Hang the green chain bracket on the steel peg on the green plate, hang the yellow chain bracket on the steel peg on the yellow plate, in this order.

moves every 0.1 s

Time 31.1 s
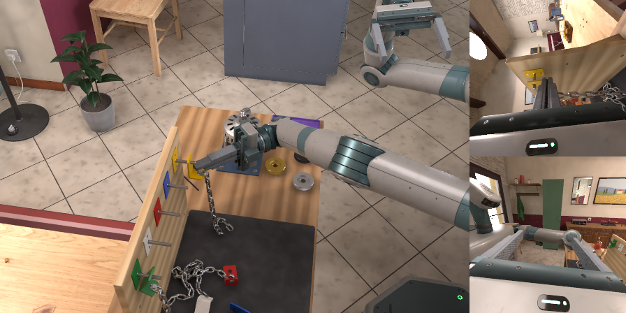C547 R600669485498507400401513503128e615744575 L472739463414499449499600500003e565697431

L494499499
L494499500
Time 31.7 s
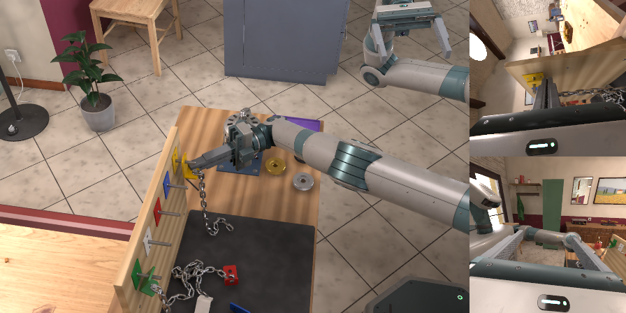C547 R600669485498507400401513503128e615744575 L469739464414499449500600500003e565701431

hold
hold
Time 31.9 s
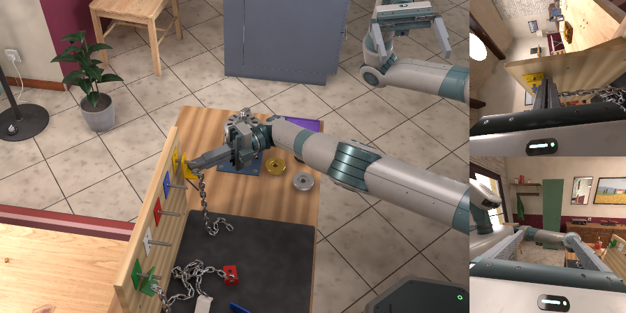C547 R600669485498507400401513503128e615744575 L469739464414499449499600500003e565701431

hold
hold
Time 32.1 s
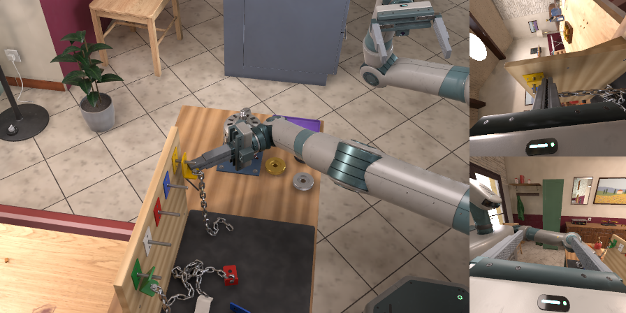C547 R600669485498507400401513503128e615744575 L469739464414499449499600500003e565701431

hold
hold
